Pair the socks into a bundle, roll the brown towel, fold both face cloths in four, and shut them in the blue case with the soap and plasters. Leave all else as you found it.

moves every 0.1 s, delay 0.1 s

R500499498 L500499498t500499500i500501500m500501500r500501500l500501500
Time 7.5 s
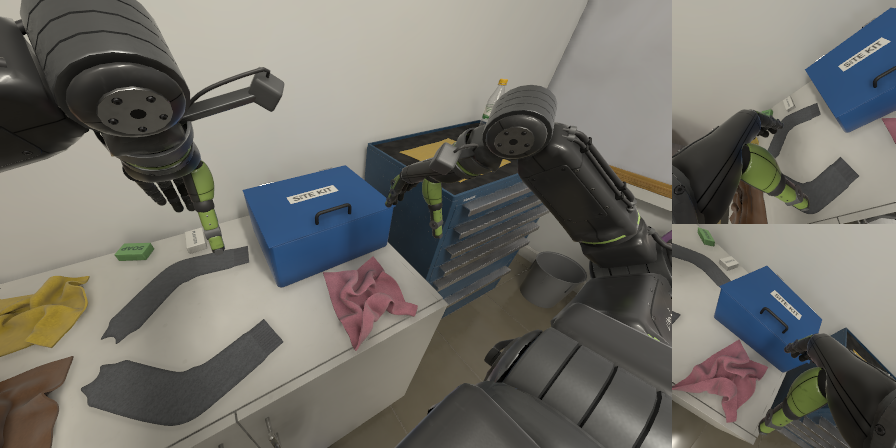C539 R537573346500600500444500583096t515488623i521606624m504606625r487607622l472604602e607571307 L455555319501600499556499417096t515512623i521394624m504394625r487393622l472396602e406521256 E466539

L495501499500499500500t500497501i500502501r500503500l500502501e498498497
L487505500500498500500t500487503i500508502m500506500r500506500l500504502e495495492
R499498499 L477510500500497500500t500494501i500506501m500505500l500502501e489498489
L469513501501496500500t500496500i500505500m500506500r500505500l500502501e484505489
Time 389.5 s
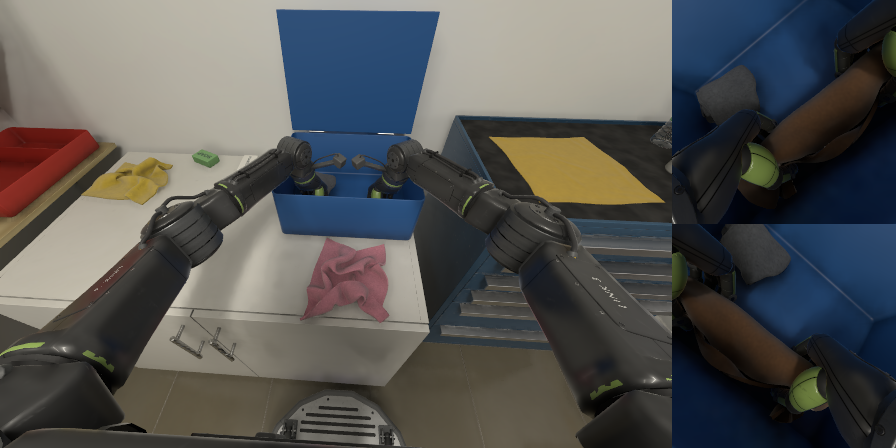C549 R527636375486589456490543590017t515530624i521562625m504562625r487557622l473559609e572574306 L489638377509589455480457412025t515472625i521431626m504431625r487436622l473435609e440579311 E503549

L500498498
L499498498
Le501496502
R499498498
L499498499500500500500
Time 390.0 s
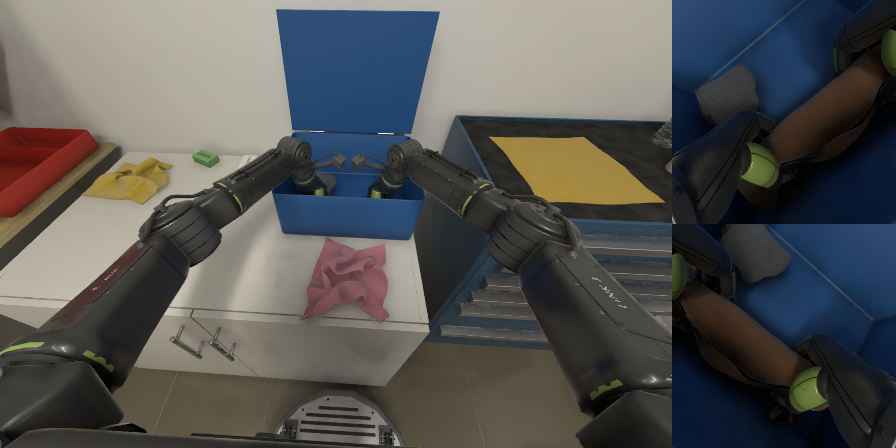C549 R527636375486589456490543590017t515530624i521562625m504562625r487557622l473559609e572574306 L489638377509589455480457412025t515472625i521431626m504431625r487436622l473435609e440578312 E503549

hold
hold
R500501496 L500500496
R500502493 L500502493
R500501494
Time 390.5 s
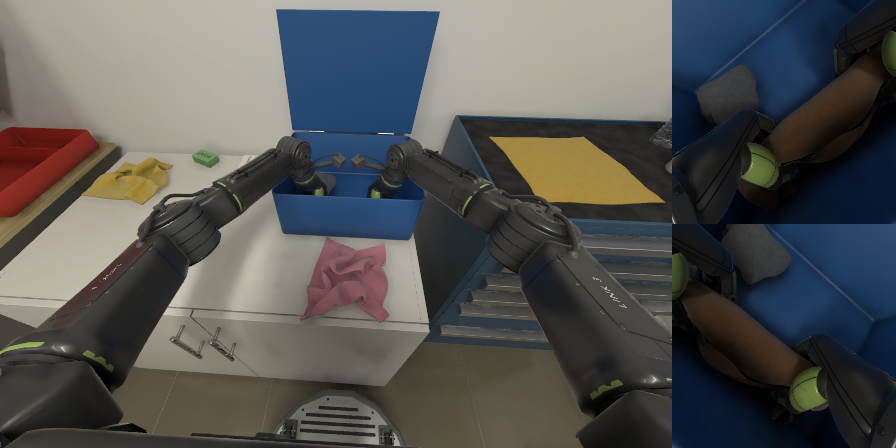C549 R526636374486589456490543590017t515530624i521562625m504562625r487557622l473559609e572574306 L489638376509589455480457412025t515472625i521431626m504431625r487436622l473435609e439578312 E503549

L500500497
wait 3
R500499498
R500499499t500499500i500502500m500501500r500503500l499503500 Lt500499500r500499500l500498500
Rt500497500i500505500m500504500r500508500l499508500 L500498499t500502500r500496500l500496500
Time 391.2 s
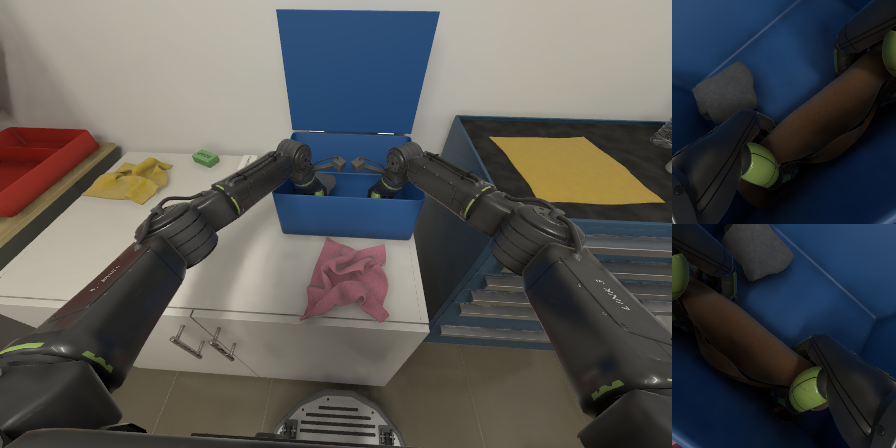C549 R526637373486589456490543590017t515530624i521562625m504562625r487557622l473559609e573575305 L489638375509589455480457412025t515472625i521431626m504431625r487436622l473435609e438579311 E503549

Rt500495500i500506500m500506500r500511500l499510500 Lt500503500r500495500l500494500
R500498499i500505500r500509500l500509500 Lm500500501
Lt500502500i499500500
Lt500501499
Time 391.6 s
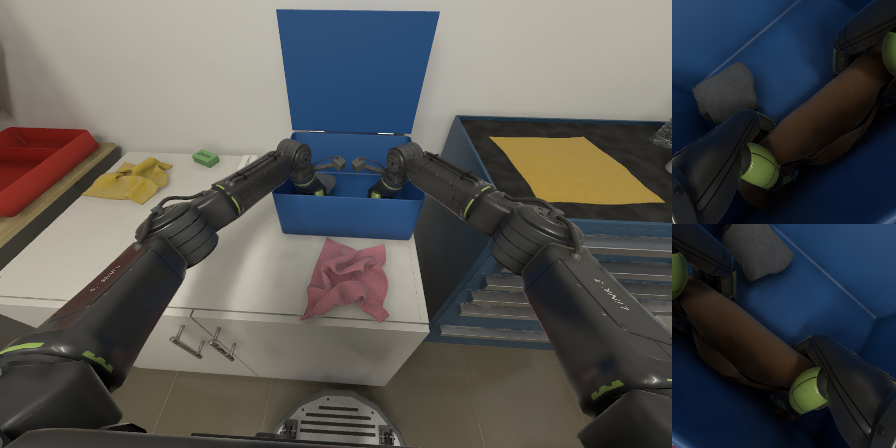C549 R526637373486589456490543590027t515526624i521568625m504568625r487568622l472569609e573575306 L489638375509589455480457412029t515475625i521431626m504431625r487432622l472430609e438579311 E503549

hold
Rt500497500i500502500m500503500r500503500l500503500 Lt500502500i500497500m500497500r500497500l500497500
R500498499 Lt500502500
Rt500494500i500505500m500506500r500505500l500505500 L500498500t500505500i500495500m500495500r500494500l500494500
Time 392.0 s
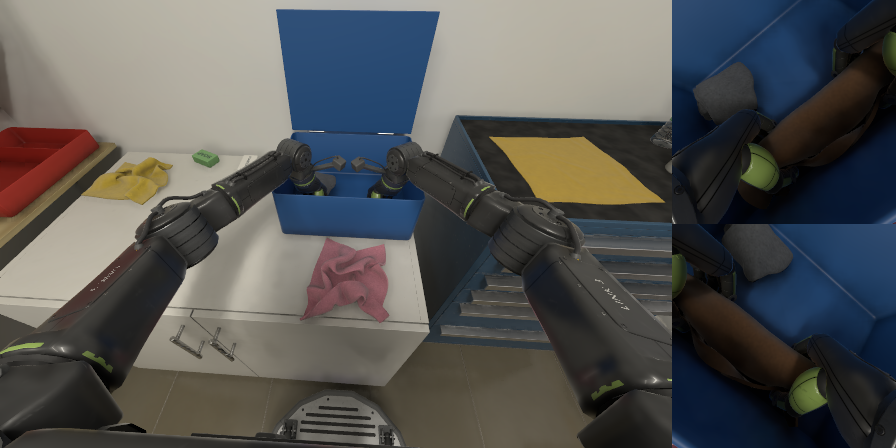C549 R526637373486589456490543590030t515524624i521570625m504569625r487570622l472572609e573575306 L489638375509589455480457412031t515476624i521430626m504430626r487430622l472428609e438579311 E503549

R500497500l500504500 L500497500
R500497501t500495500i500505500m500505500r500505500l500505500 L500497500t500504500i500496500m500496500r500495500l500496500
R500497501t500496500i500504500m500504500r500504500l500504500 L500497500t500504500i500496500m500496500r500496500l500496500
R500497500t500495500i500505500m500505500r500505500l500505500 L500497501t500504500i500496500m500495500r500496500l500496500
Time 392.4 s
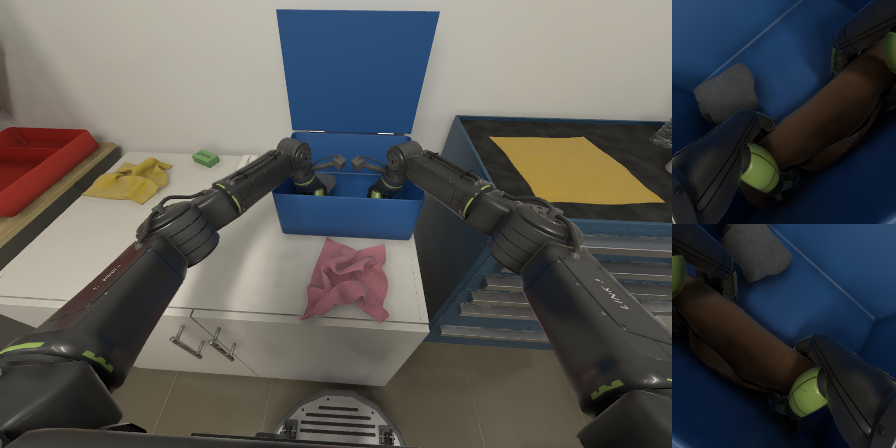C549 R526636374486589456490543590042t515519624i521575625m504575625r487575622l472578609e572574306 L489638376509589455480457412041t515481624i521425626m504425626r487424622l472422609e439579311 E503549

R500497500t500495500i500505500m500505500r500505500l500505500 L500497501t500505500i500495500m500495500r500495500l500495500
R500497501t501495500i500505500m500504500r500505500l500505500 L500497501t500504500
R500497501t501494500i500506500m500505500r500506500l500505500 L500497501t500507500i500494499m500494499r501494500l501497500
R500497501m500504500l500504500 L500497500t501505500i500496500l500496500
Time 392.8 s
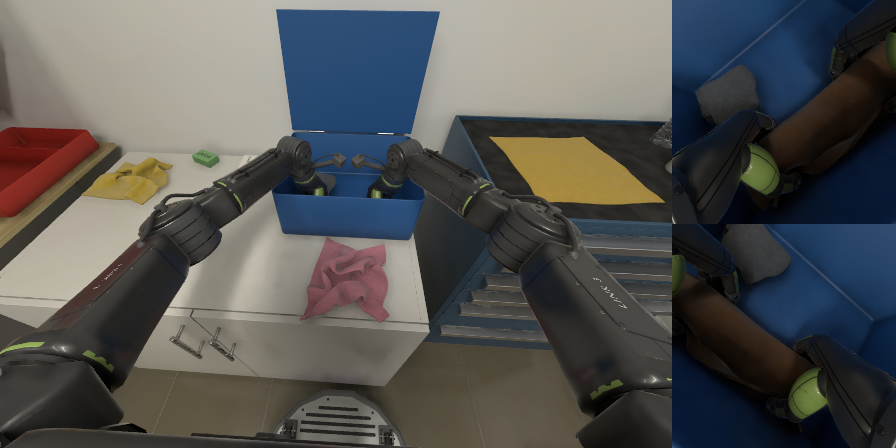C549 R526636375486589456490543590054t515513624i521581625m504581625r487582622l472584609e571574306 L489637377509589455480457412052t514487624i521419626m504419626r487419622l472416610e440578312 E503549

R500497501t500494500i500506500m500506500r500506500l501503500 L500497500t501507500i500493500m500493500r500493499l500493499
R500497500m500505500l500504499 L499497500
R500497500t500494500i500506500m500506500r500506500l500505498 L499497501t500507500i500494500m500494500r500494500l500495498
R501496501t500495500m500505500 L500496501i500495500m500495500r500495500l500496499
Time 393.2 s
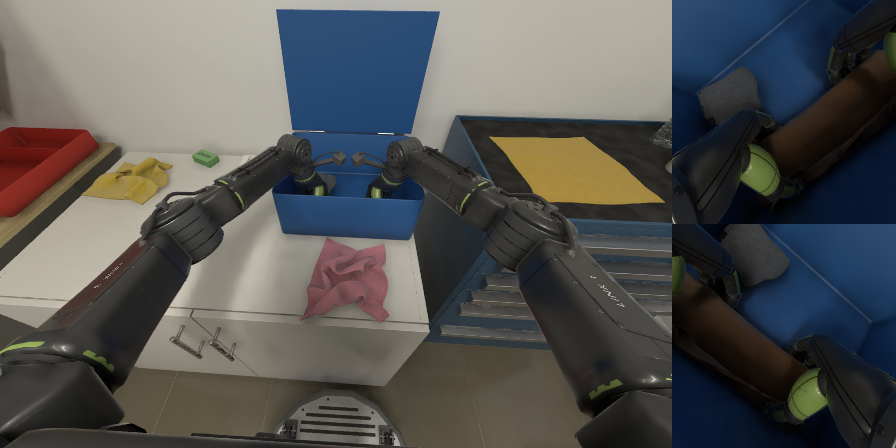C549 R526635376486589456490543590067t515506624i521588625m504588625r487589622l473590609e570573306 L489637378509589455480457412067t515494624i521412626m504412626r487411621l472409609e441577312 E503549

R500493502t500495500i500504500m500504500r500504500l500504498 L501493501t500505500i500496500m500496500r500496500l500496499
R500489502i500503500m500503500r500503500 L500489501501500500500i500497500m500497500r500497500
R500478501502500500500t500498500 L500478502502500500500
R500467502504500500500t499500500i501500500m500500499r501500500 L499467502504500500500t500499500i500500499m501500500r500501500
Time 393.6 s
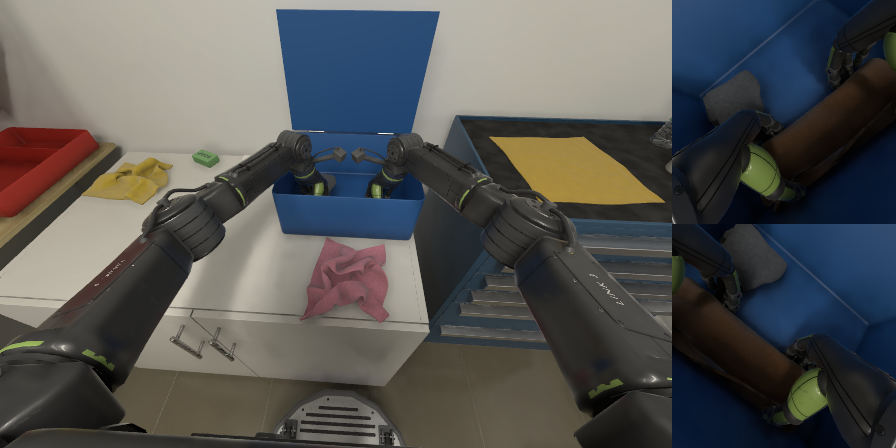C549 R527632377486589456490543590078t515500624i521593625m504593625r487594622l473591608e569572307 L489634379510589455480458412078t515500624i521407626m504407625r487406622l472405607e442576313 E503549

R501463503506500500500t500501500i500499500m500499500 L500463502505500500500t500499500i500501500m500501500r500501500
R500466503506500500500m500499500r500496500l499501500 L499466502506500500500i500499500m500500499r500504500l500503501
R500470502505500500500t500506500i500497500m500499500r500494500l499498501 L500470503506500499500t500494501i500503501m500502500r500506500l500505502
R500474502505500499500t500503500i500497500m500497500r500498500l499501500e505486501 L500475503505500499500t500497500i500503500m500503500r500502500l500502501
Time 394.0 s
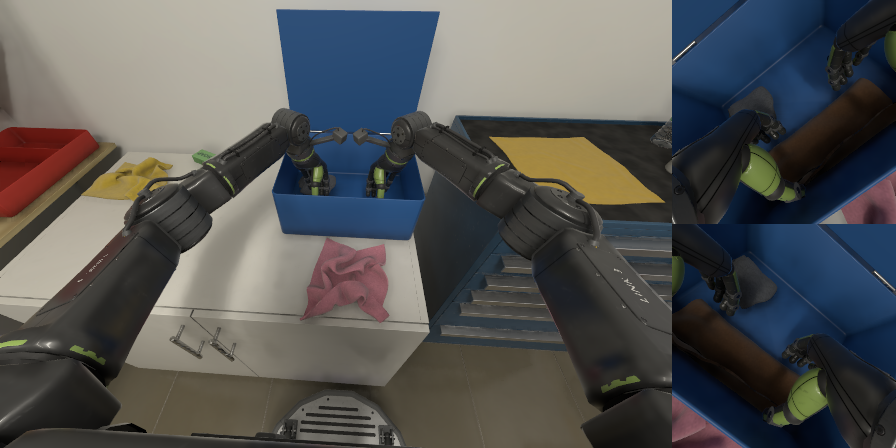C549 R527619379486592463490536593078t515501624i521593625m504593625r488593622l473592608e574567307 L489620381509592462480464409078t515500624i521406625m504407625r487407622l472406607e437571314 E503549

R500480502505500499500t500506500i500497500 L500480502504500500500t500493500i500504500m500502500
R500486501504500500500t500499500i500499500 L500485501504500500500t500485500i500507500m500504500
R500493500 Lt500498500i500501500m500502500
L500497499t500506499i500498499m500500501
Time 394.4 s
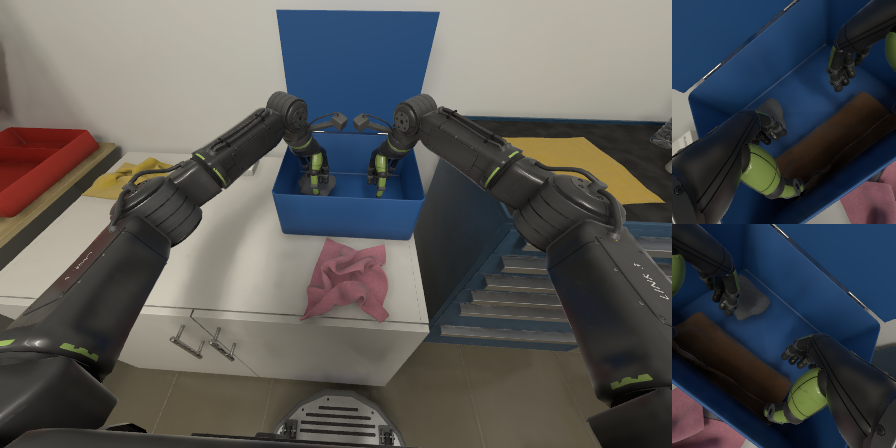C549 R527610380487594470490529595070t515506624i521590625m504590625r488591622l472592608e577563307 L489612382510594468480470407065t515491625i521411626m504410625r487409622l472408608e434568314 E503549

Rt500499500 Lm500499500
Li500498500
Lt500502500
hold
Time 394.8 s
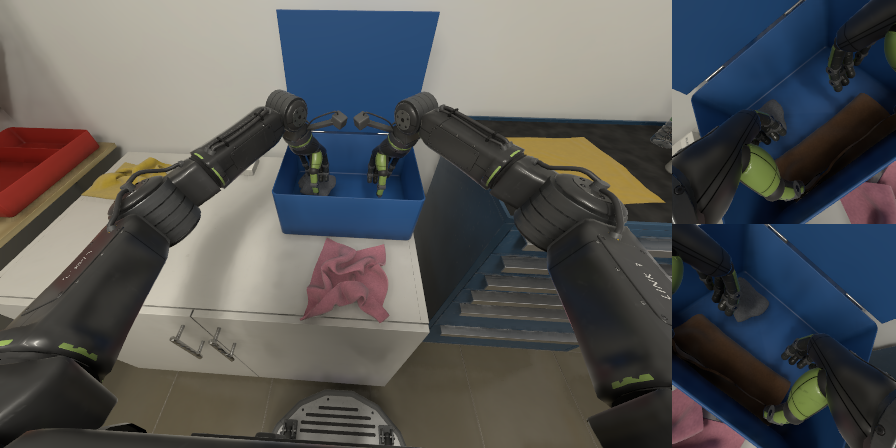C549 R527610381487594470490529595072t515503624i521590625m504590625r488591622l472592608e577562307 L489612383510594468480471406072t515496624i521409625m504410625r487409622l472408608e434568314 E503549

R500496498t500504500i500498500m500499500r500499500l500499500 L500496498t500499500i500502500m500501500r500501500l500501500
R500490498501500500500t501509500i500496500m500498500 L500490498501500500500
R501483498503500500500t500504500i500498500m500499500r500496500l500497501 L500483498503500500500t500495500r500504500l500503501e496491501
R501479497504500499500t500512500i500493500m500495500 L500478497504500500500t500487500i500505500m500504500
R501477496505500500500t500501500i500496500m500495500r500496500l499498500 L500477495505500500500t500494500i500505500m500505500r500505500l500505501
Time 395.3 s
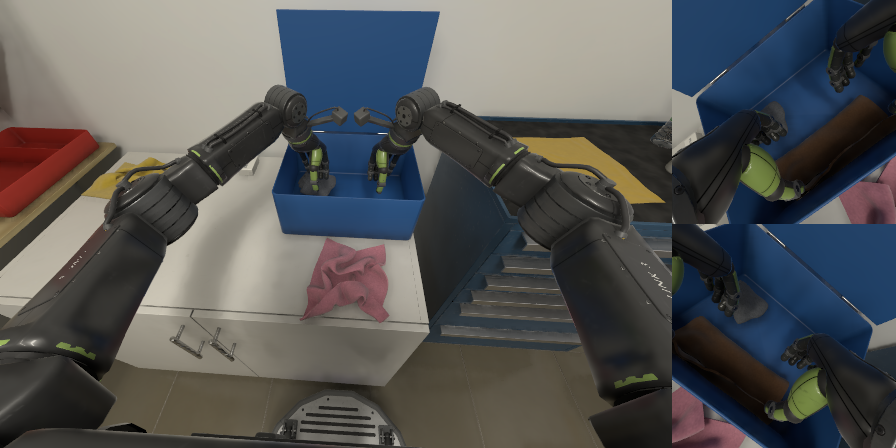C549 R527606380487595471490527596064t515509624i521587625m504589625r488589622l473588610e579561307 L490608382510595470480473406069t515495624i521411625m504411625r487411622l472409608e433567314 E503549

R500478494505500500500m500495500r500496500l500499499 L501479494505500500500i500505500m500505500r500504500
R501481492505500500500t500499500i500497500m500495500r500495500 L502482493505500499500t500499500i500505500m500505500r500505500l500504500
R500486489505499501500i500499500m500499500r500495500l499499499 L503485490505500499500i500505500m500505500r500505500l500504500
R501489484506498502500t500511499i500494500m500498500r500494500l499497498 L503489484506501498500t500491500i500504500m500502500r500505500l500505500
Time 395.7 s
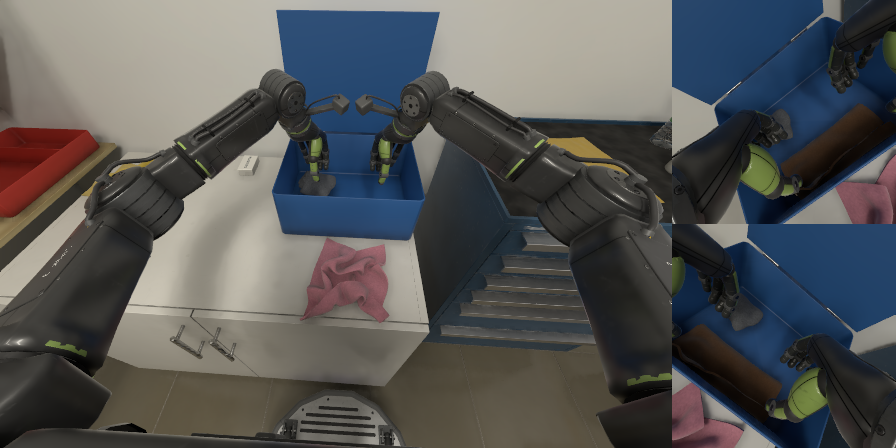C549 R527598379487597479490520598056t515512624i521582625m504583625r488584622l474583611e584558306 L490599381511597477480480404056t515488624i521417625m504417625r488417622l472415609e429564314 E503549

R501491477506498502500t500504500m500495500r500495500 L503491478506503498500t500497500i500504500m500504500r500504500
R501492472506497502500t500504500i500495500r500495500l499498498 L504492473505504497500t500497500i500505500m500505500r500505500l500504500
R501493469506496502500t500502500i500495500m500495500r500495500l499499499e525501486 L505493470506504497500t500497500i500505500m500505500r500505500l500504500
R501496468506496502500t500503500i500495500m500495500r500495500l500495500 L505497468507503497500i500505500m500505500r500505500l500504500
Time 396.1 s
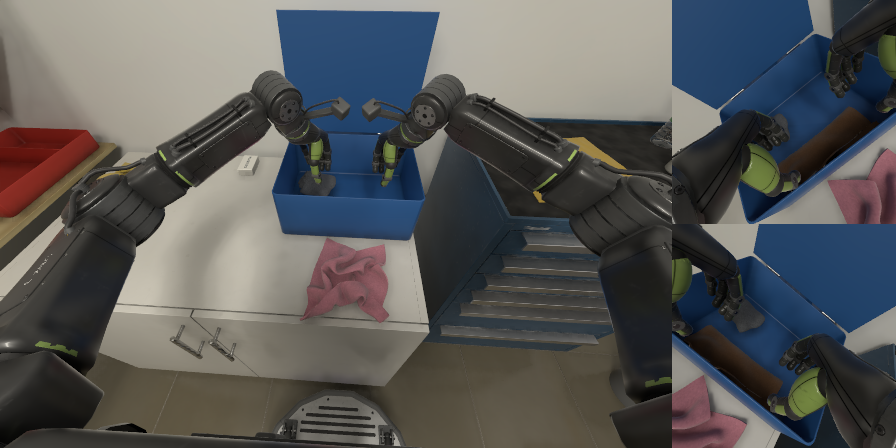C549 R528594370485598488487510599045t515518624i521577625m504578625r488577622l473579609e594559301 L492596373513598486476489404045t515483624i521423625m504422625r488422622l472420609e421566311 E503549

R500500467507496502500t500503500i500495500m500495500r500495500l500495500 L505500468507503497500t500497500i500505500m500505500r500505500l500504500
R500505466508496502500t500503500i500495500m500495500r500494500l500495500 L505505467508504497500t500497500i500505500m500505500r500505500l500504500e480509489
R500509464509496502500t500504500i500495500m500495500r500495500l500495500 L505509465509504497500t500497500i500505500m500505500r500505500l500504500
R499514468510496502500t500506500i500495500m500495500r500494500l500495500 L504513469510503498500t500491500i500505500m500505500r500505500l500504500
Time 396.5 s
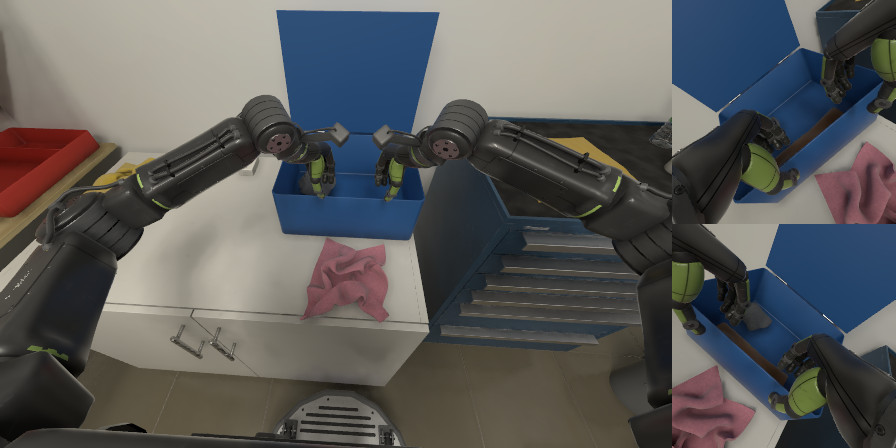C549 R528594357483599498481499598035t515521624i521570625m504572625r488571622l473574609e605562293 L494596360517599497471502404035t515479624i521430625m504428625r488429622l472426609e412571307 E503549

R499517477510497501500t500504500i500495500m500495500l500495500 L504518478510503498500t500496500i500505500m500505500r500505500l500505500
R500525486511498501500t500509500i500495500m500495500r500494500l500495500 L503526488511502498500t500491500i500505500m500505500r500505500l500505500
R499537493512499500500t500504500i500495500m500495500l500495500e507524485 L502537495512501499500t500496500i500505500m500505500r500505500l500505500
R499546496512500500500t500504500i500495500m500495500r500496500l500495500e503528486 L502545499512500499500t500496500i500505500m500505500r500505500l500506500
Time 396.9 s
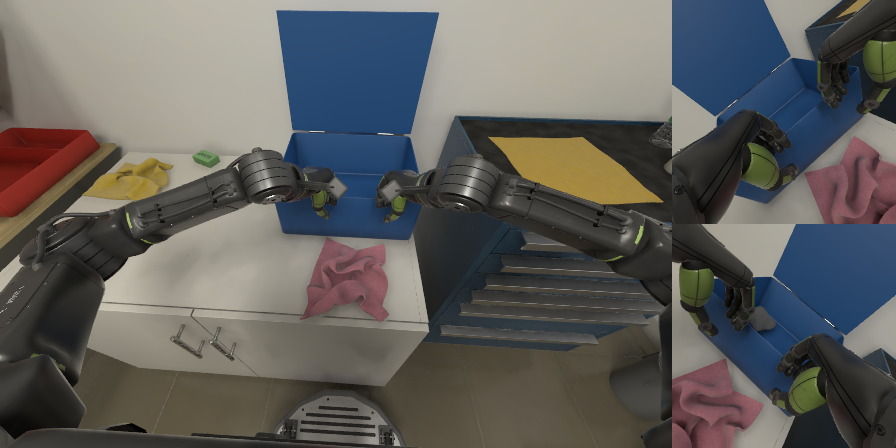C549 R528602348482597514477482596022t515528624i521564625m504566625r488564622l473567609e612569285 L496604351520597512467518407022t515472624i521436625m504435625r488435622l472432610e406578301 E503549

R499547497512500500500t500504500i500497500m500495500l500496500 L502548500512500499500t500497500m500504500l500505500
R500545498510500499500t500507498i500497499m500499499 L501546500510500500500t500493498i500504499m500502499
R500538500507500499500t500503500i500499500m500498500 L501538501507500500500t501486495i500507497m500503498
R500530501505500500500t500506498i500496499m500498499 L501530503505500499500t500499500i500501500m500501500
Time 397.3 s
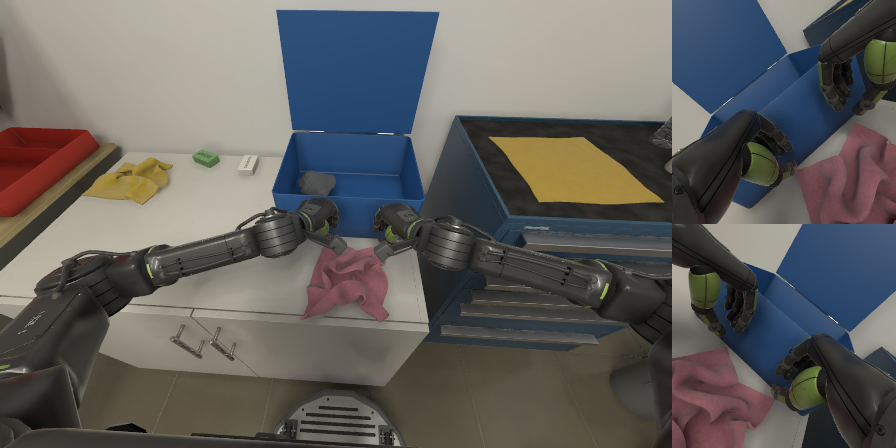C549 R528622348483594530477467592011t515534624i521559625m504560625r488560622l473562609e612582279 L497624351520594527467533411011t515466624i521441625m504440625r488440622l472438610e406592293 E503549

R499522501t501511497i500493498m500496499 L500522503t500497500i500502500m500502500e503510494
R500513501t500498501i500501500m499500500 L500513501t500493498i500504499m500503500e502504498
R500505500501500500500t499494502i500504501m500501501 L500504500501500500500t499504502i500497501m500499501e501501500
Rt499493502
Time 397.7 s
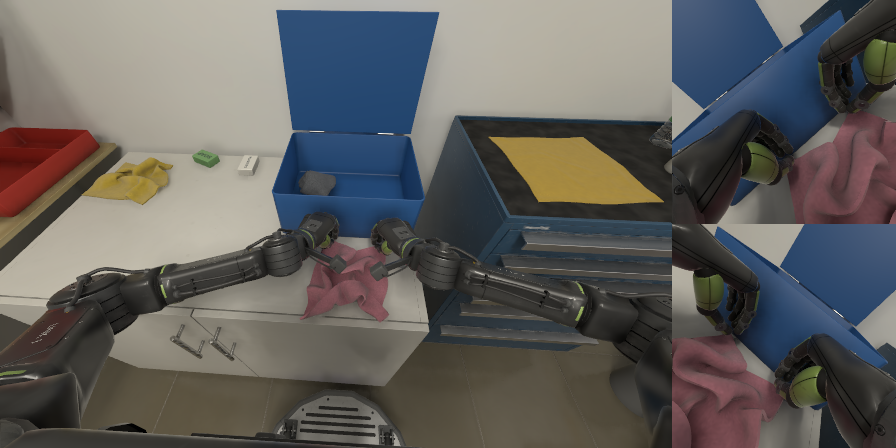C549 R528633349483593534477463590000t516541622i521555624m504558624r488560622l473562609e611588276 L497634353521593531467537413000t516459622i521446624m504442624r488440622l472438610e407597290 E503549

hold
R500498500
hold
L499499500
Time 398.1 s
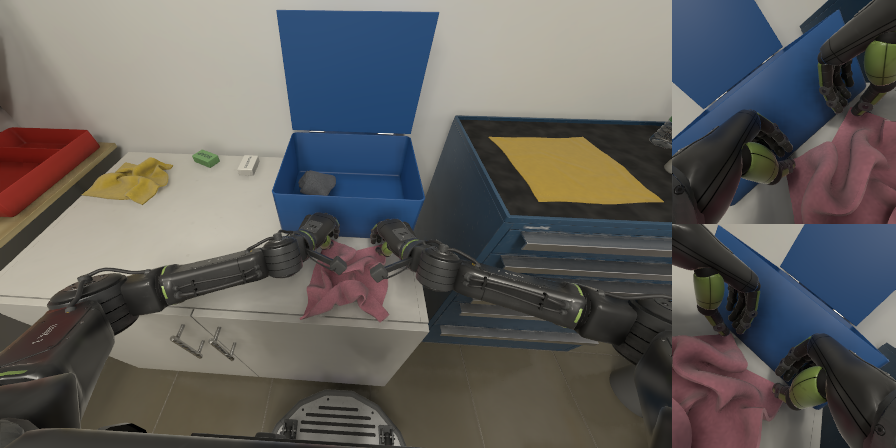C549 R528633349482592534477462590010t515534624i521559625m504559625r488560622l473562609e611589276 L498635353521592532467537413009t515465625i521441626m504440626r488440622l472438610e407597290 E503549

R500499500
L499499500
R500499500
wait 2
R499501499 L500501500
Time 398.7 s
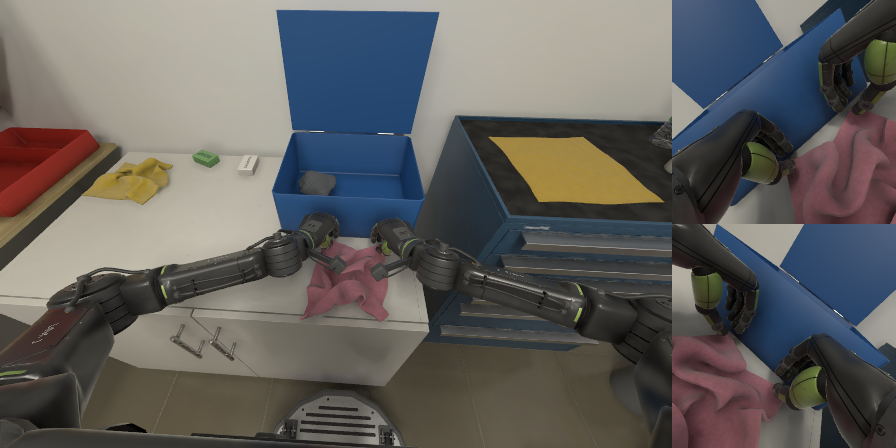C549 R528633350482592534477462590010t515534624i521559625m504559625r488560622l473562609e611589276 L497635353521592532467537413010t515465625i521441626m504440626r488440622l472438610e407597290 E503549

R499503500 L500503500
R498505500 L500506500
R498506500 L499507500
R498507500 L499507500
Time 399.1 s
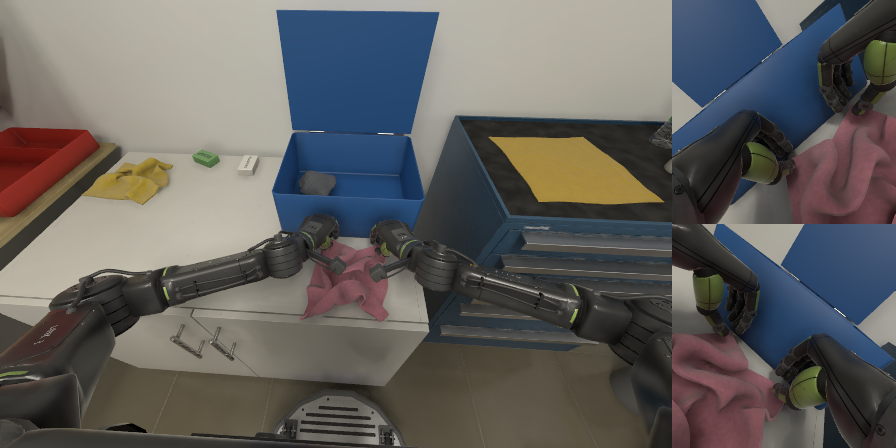C549 R528635350482592534477462590010t515534624i521559625m504559625r488560622l473562609e610589276 L497637353521592532467537413010t515465625i521441626m504440626r488440622l472438610e407598290 E503549

R498507499 L500506501
R499505499e498500502 L500505501
R500502500 L500503500
R500500500
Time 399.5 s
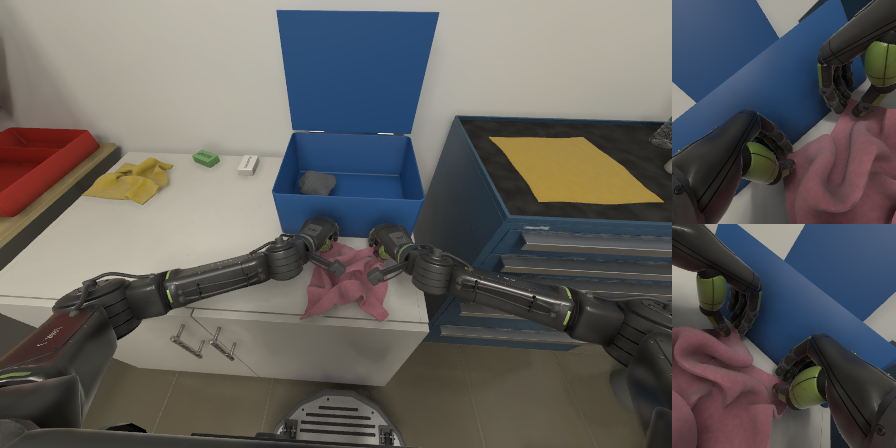C549 R527638350483592534477462590010t515534624i521559625m504559625r488560622l473562609e609591276 L497640354521592532467537413010t515465625i521441626m504440626r488441622l472438610e407599289 E503549

Lr500499500
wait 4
R499500498
Lr499498500
R500499499
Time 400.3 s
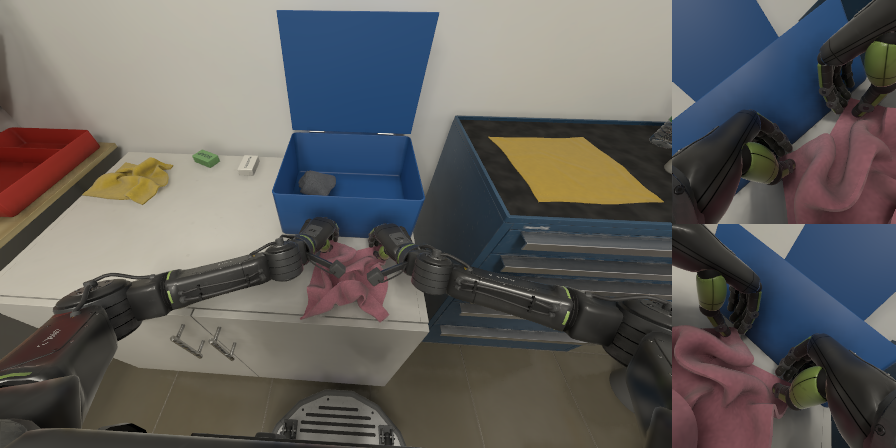C549 R527638350482592534477462590010t515534624i521559625m504559625r488560622l473562609e609591276 L497640354521592532467538413010t515465625i521441626m504440626r488441621l472438610e408599289 E503549

hold
Lr500498501
L499499500
R500500499 L499500500
hold
R500501499 L500501500
R499501500 L500502500
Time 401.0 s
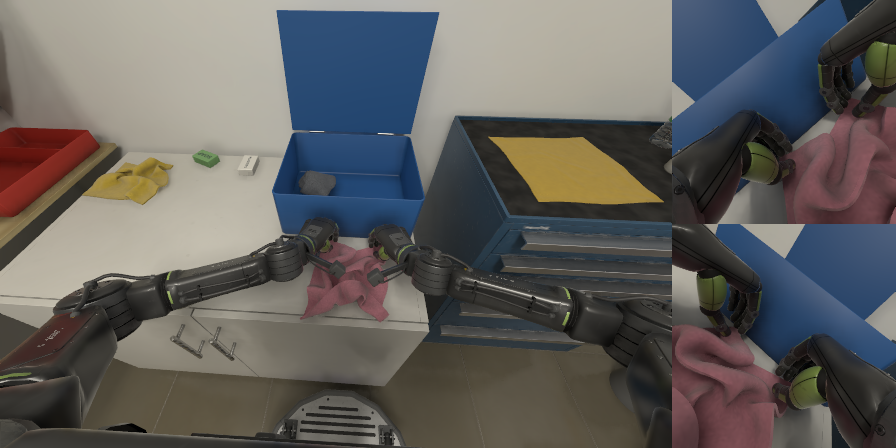C549 R527639350482592534477462590010t515534624i521559625m504559625r488560622l473562609e609591276 L497640354521592532467538413010t515465625i521441626m504440626r487440622l472438610e408599289 E503549

R499501500
R500501499
R500501499
R500501499 L499501500
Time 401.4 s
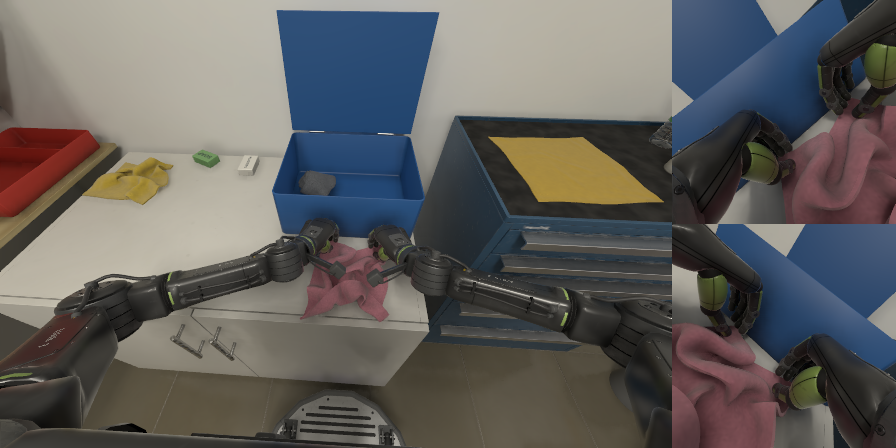C549 R527639350482592534477462590010t515534624i521559625m504559625r488560622l473562609e609591276 L497641354521592532467538413010t515465625i521441626m504440626r487440622l472438610e408600289 E503549

R500502499 L499502500
R500503499t500499500i500501500m500501500l500501500 Lt500501500r500499500
R501502498499501499500 L498501498499499501500
R503501497498502499500t500496501i500502500m500502500r500502500l500502500 L496501497498497502500t500503500i500498500m500498500r500498499l500498500
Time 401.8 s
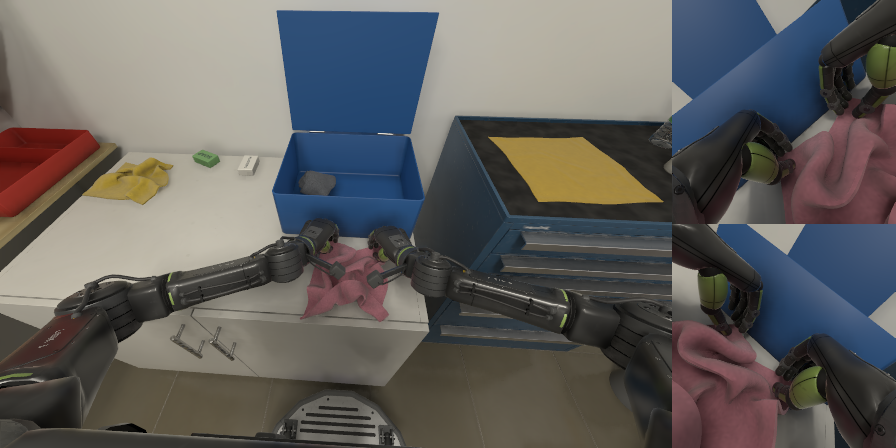C549 R527640350482592535477462590009t515536624i521559625m504559625r488560622l473562609e609592276 L497641354521592532467538413010t515465625i521441626m504440626r488440622l472438610e408600289 E503549

R504501495496504498500t500494501 L493501494496496502500t500504500
R506501494495505497500t499492501i500503500m500503500r500503500l500502500 L492500492495496502500t500507500i500497500m500497500r500498500l500497500
R506501493495504497500t499491501m500502500 L491500493495496503500t500507500
R506501494494504498500t498489501i500503500m500503500r500503500l500503500 L492500494495496503500t500509501i500497500m500497500r500498500l501497500
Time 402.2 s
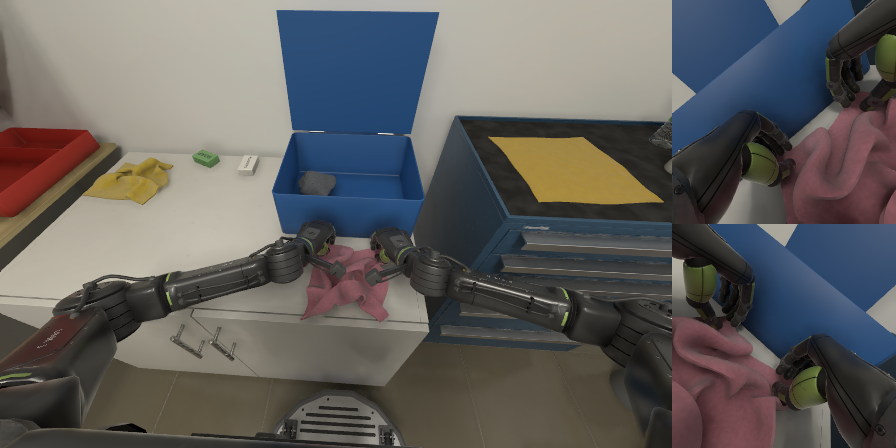C549 R529640348486594531481467593011t516535623i521561625m504562625r488562622l473564609e609591276 L494641352517594529471533410012t515466624i521439626m504438626r487438621l472436610e407599289 E503549

R505501496493504498500t498489502 L493501496494496503500r500498500
R505502497493503498500t498488502i500503500m500503500r500503500l500503500 L494501497493497503500t499509501i500497500m500497500r500497500l500497500
R504502497493503497500t498489501 L494501497493497503500t499509501
R505503497492503497500t498487501i500503500m500503500r500503500l500503500 L494501497493497503500t499512501i500497500m500497500r500496500l500497500
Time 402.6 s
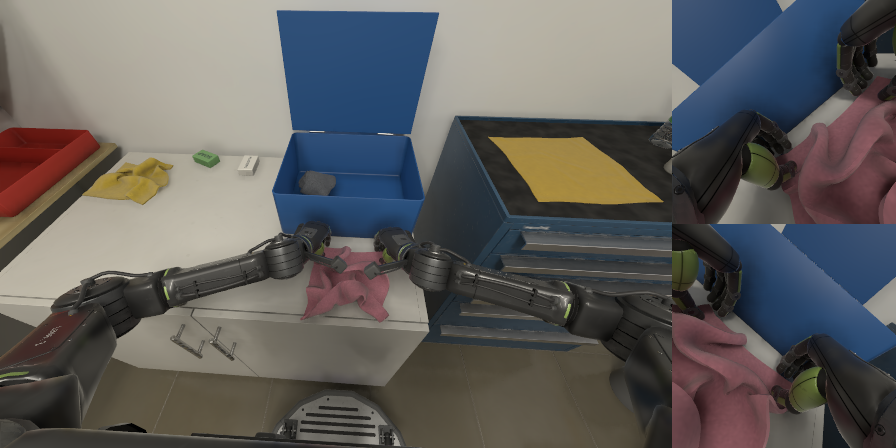C549 R531640347490597523485476596020t516530624i521565625m504565625r488565622l473567609e609589278 L491642350512597521475523406019t516470624i521436626m504435626r487435621l473433610e407598290 E503549

R504503497491503498500t498488501 L495502498492497503500t499510501
R504502497491503498500t498487501i500503500m500503500r500503500l500504500 L495502498492498503500t499511501i500497500m500497500r500497500l500497500
R503502498492502498500 L496502498492498502500
R503502499492501498500i500502500m500502500r500502500 L496502499493498502500t499509501i500497500m500498500r500498500l500498500
